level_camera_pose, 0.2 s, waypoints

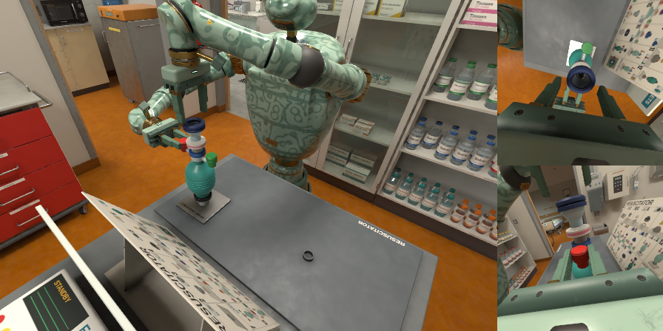R -187 395 626, 79 -1 -61, -61 1 -79, 29. L -139 280 589, 0 100 0, -59 0 -81, 68. Base. Camera 625, 1 61 79, 100 -2 0
R453599406579499439439501421029 L465570397500600500441500419068 B500500500

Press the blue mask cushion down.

R453599406579500439439501421027 L466574397500600500441500419064
